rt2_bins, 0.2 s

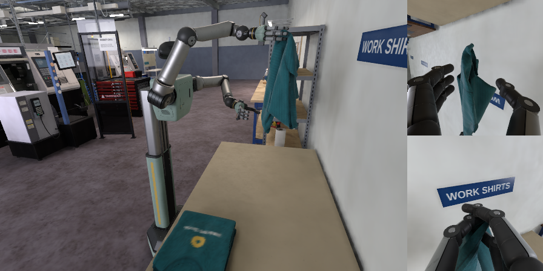R 715 -87 887, 94 -34 -8, -34 -94 0, 0, tips 0 8 140, 23 -14 139, 0 20 152, -23 -13 139. L 567 55 436, 76 -63 -17, 64 77 0, 80, tips 0 49 145, 23 -47 147, 0 -48 147, -23 -48 147. Base. Camera 686 -1312 822, -29 88 -36, 95 30 -3

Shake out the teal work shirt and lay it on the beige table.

0 128 128 128 128 128 128 255 128 128 128 128 128 128 128 128 128 128 128 128 128 128 129 128 128 128 95 128 127 128 128 129 128 128 128 128 128 128 128 128 128 128
